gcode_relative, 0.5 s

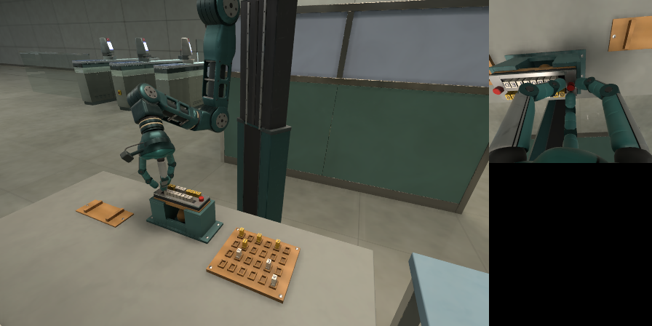R 362 125 125, 0 0 -100, -7 -100 0, 20, tips 0 -18 152, 16 9 153, -16 9 153. Base. Camera 526 756 486, -53 -73 -43, -81 58 2

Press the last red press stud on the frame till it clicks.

G91 G1 X-1.3 Y-0.8 Z5.7 A0.0 B0.0 C0.0 S16.8
M100 (thumb) 0.0 4.0 0.3
M100 (index) -3.0 -1.1 -0.9
M100 (middle) 3.0 -1.9 0.0
